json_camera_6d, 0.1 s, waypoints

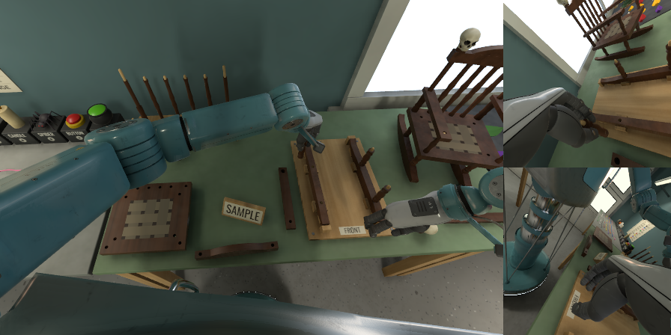R 302 144 531, -1 54 84, -100 -9 4, 35, tips 15 22 125, 24 72 126, 7 71 126. L 142 -63 641, 0 55 83, -63 65 -43, 10, tips 15 -35 124, 24 -60 125, 6 -60 125. Base. Camera 1398, 0 -55 -84
{"right": {"position": [0.302, 0.144, 0.531], "rotation": [-0.096, 0.837, -0.538, -0.995, -0.086, 0.043], "gripper": 0.035, "thumb": [0.015, 0.022, 0.125], "index": [0.024, 0.072, 0.126], "middle": [0.007, 0.071, 0.126]}, "left": {"position": [0.142, -0.063, 0.641], "rotation": [0.779, 0.524, -0.343, -0.627, 0.648, -0.433], "gripper": 0.010, "thumb": [0.015, -0.035, 0.124], "index": [0.024, -0.060, 0.125], "middle": [0.006, -0.060, 0.125]}, "base": [0.000, 0.000, 0.000]}

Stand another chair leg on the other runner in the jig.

{"right": {"position": [0.302, 0.143, 0.531], "rotation": [-0.096, 0.838, -0.538, -0.995, -0.085, 0.046], "gripper": 0.035, "thumb": [0.016, 0.022, 0.125], "index": [0.024, 0.072, 0.126], "middle": [0.007, 0.072, 0.126]}, "left": {"position": [0.185, -0.046, 0.644], "rotation": [0.750, 0.555, -0.361, -0.662, 0.627, -0.411], "gripper": 0.000, "thumb": [0.015, -0.038, 0.123], "index": [0.023, -0.058, 0.125], "middle": [0.006, -0.058, 0.125]}, "base": [0.000, 0.000, 0.000]}
